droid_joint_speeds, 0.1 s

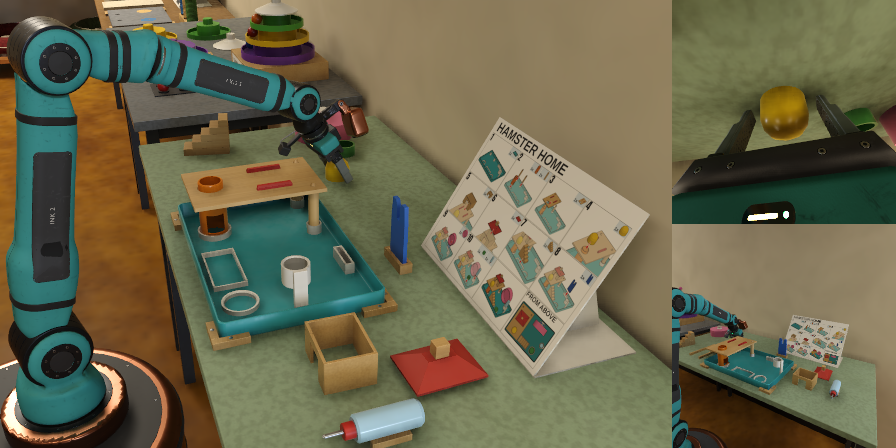R joints 3 6 109 -5 37 10, 793 -51 18, 47 -8 -88, 17 99 0, 85. Base. Camera -215 -1269 739, 56 68 -48, 77 -64 0

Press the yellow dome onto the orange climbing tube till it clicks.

[-0.01, 0.01, -0.01, 0.00, 0.01, 0.01, 0.57, 0.000, 0.000, 0.00]
